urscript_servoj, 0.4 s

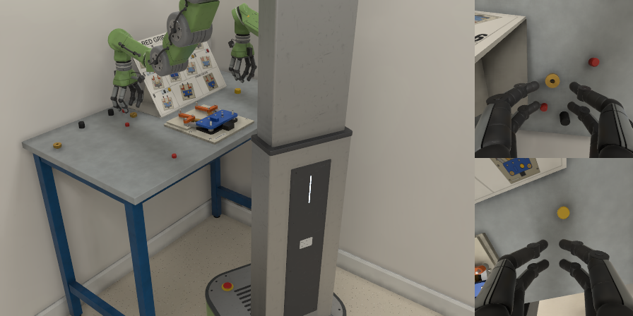R joints -6 0 57 41 139 121 -137, 549 -148 92, 0 1 -100, 20 -98 -1, 16, tips 19 -16 147, 18 16 146, -18 16 146, -18 -16 147. L joints 14 32 1 63 140 118 68, 584 328 43, 0 1 -100, -53 85 0, 46, tips 19 32 146, 18 -31 146, -18 -31 146, -18 31 146. Torso joints 830. Base. Camera -1185 742 776, 79 -39 -48, -45 -89 -1
servoj([-0.1010, 0.0045, 0.9952, 0.7117, 2.4201, 2.1194, -2.3940]) # right
rq_move(222) # right
set_thumb([0.019, -0.016, 0.147]) # right
set_index([0.018, 0.016, 0.146]) # right
set_middle([-0.018, 0.016, 0.146]) # right
set_ring([-0.018, -0.016, 0.147]) # right
servoj([0.2510, 0.5554, 0.0136, 1.1042, 2.4466, 2.0520, 1.1832]) # left
rq_move(161) # left
set_thumb([0.019, 0.032, 0.146]) # left
set_index([0.018, -0.031, 0.146]) # left
set_middle([-0.018, -0.031, 0.146]) # left
set_ring([-0.018, 0.031, 0.146]) # left
set_torso([0.830])
set_base([0.000, 0.000, 0.0000])

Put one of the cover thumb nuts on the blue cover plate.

set_index([0.018, 0.017, 0.146]) # right
set_ring([-0.018, -0.017, 0.147]) # right
servoj([0.2484, 0.5975, -0.0392, 1.0189, 2.5243, 1.9200, 1.2561]) # left
rq_move(197) # left
set_thumb([0.019, 0.024, 0.146]) # left
set_index([0.018, -0.024, 0.146]) # left
set_middle([-0.018, -0.024, 0.146]) # left
set_ring([-0.018, 0.024, 0.146]) # left
set_base([0.000, 0.000, 0.0003])
